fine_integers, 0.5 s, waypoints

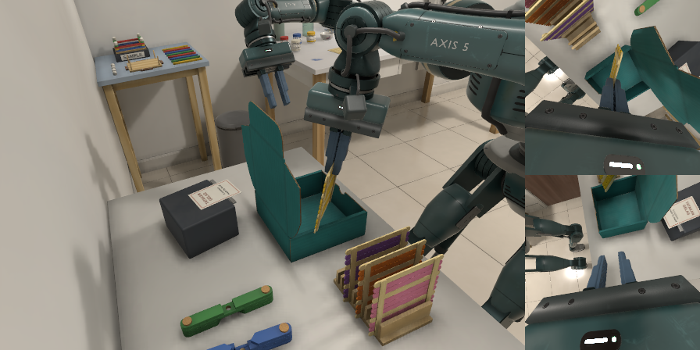R 511 -227 189, -2 59 -81, 100 5 1, 22. L 532 50 181, 15 -6 -99, 72 -68 14, 1. Base. Camera 789 480 494, -25 -80 -55, -93 35 -7
51078,-22687,18851,-18095,-19002,-6034,2174,53156,5021,18107,27798,11995,1712,96,0,0,0

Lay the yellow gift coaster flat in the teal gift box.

51076,-22675,18887,-18094,-19000,-6038,2174,53877,-2125,17285,21192,20340,2812,44,1,-5,3
